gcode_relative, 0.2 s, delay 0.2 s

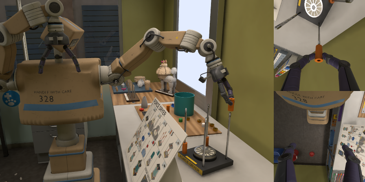R 280 45 426, 0 0 -100, 0 100 0, 126, tips 0 -74 146, 0 74 147. L 430 719 291, 34 33 -88, -72 69 -1, 14, tips 0 14 145, 0 -16 146. Base. Camera 1251 202 576, -95 16 -26, 17 99 -2

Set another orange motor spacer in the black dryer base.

T1 G91 G1 X-0.3 Y0.4 Z0.0
T2 G91 G1 X-0.2 Y0.1 Z-7.2 A0.0 B0.0 C0.0 S0.1
